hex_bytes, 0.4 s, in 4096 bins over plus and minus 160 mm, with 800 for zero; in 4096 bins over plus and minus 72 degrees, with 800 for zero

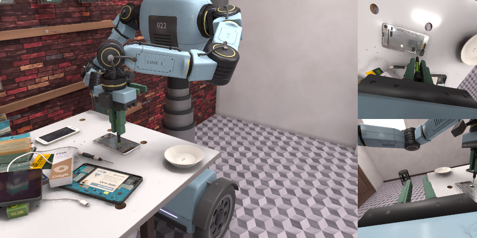R -136 308 980, 84 -1 -54, -54 1 -84, 28. L -171 348 745, 0 100 1, 83 0 -55, 14. Camera 427, 0 39 92, 100 0 0

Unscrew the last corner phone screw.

800800800800800800BEC7FA8018027FD809D77FFF
